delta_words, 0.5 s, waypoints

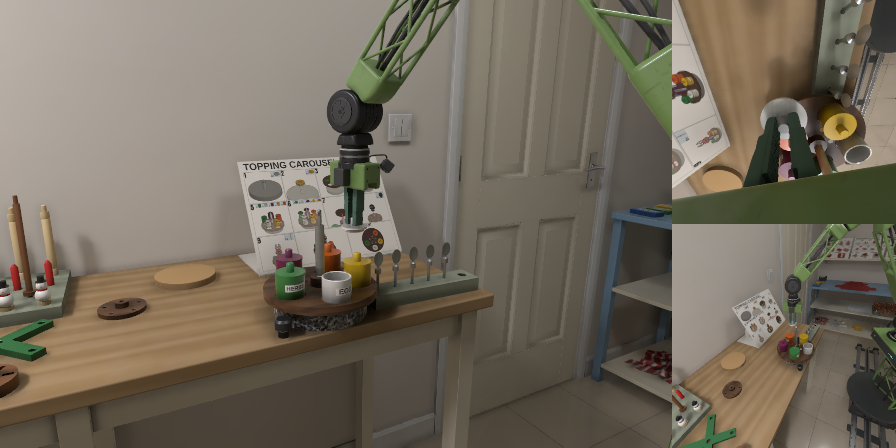R 38 231 951, 0 100 0, 63 0 -78, 13. Base. Camera 376, 0 23 97, 100 0 0

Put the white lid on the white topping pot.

R left 12 up 95 near 59 tipaway 0 close 13 B500500500
